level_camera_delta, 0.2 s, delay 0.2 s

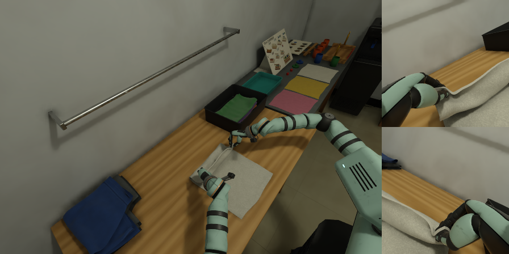R 148 777 675, -38 90 -21, -73 -15 66, 0, tips 11 30 103, 17 36 103, 4 38 104. L 7 780 497, 13 89 43, 72 21 -66, 0, tips 17 -58 97, 17 -71 108, 3 -39 101. Base. Camera 1644, -6 68 73, 100 9 0

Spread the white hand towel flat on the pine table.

R482475517504500504500t506527487i497484490m500492495 L472475525503500504500t500490493i500507500m500503499
